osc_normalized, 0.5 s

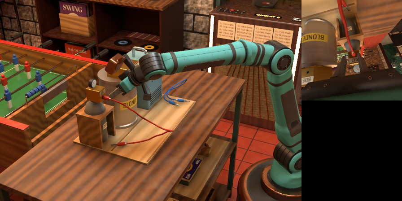R 634 638 260, 74 10 -67, -14 99 0, 32. Camera -278 1702 1029, 49 -71 -50, -83 -56 -2

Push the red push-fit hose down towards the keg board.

[-0.387, -0.413, -0.059, -0.013, 0.049, 0.210, 0.41]
